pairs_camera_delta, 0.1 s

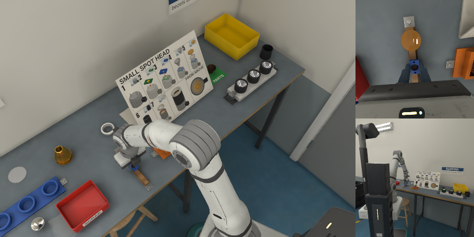R -178 185 1198, -2 56 83, 75 -54 38, 24. Base. Camera 1120, 1 -56 -83

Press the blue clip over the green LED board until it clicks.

position x=+1 y=-6 z=-9 rotation rx=+0.0 ry=+0.3 rz=+0.4 grip=-24 | base forward=+0 left=+0 turn_left=+0.0
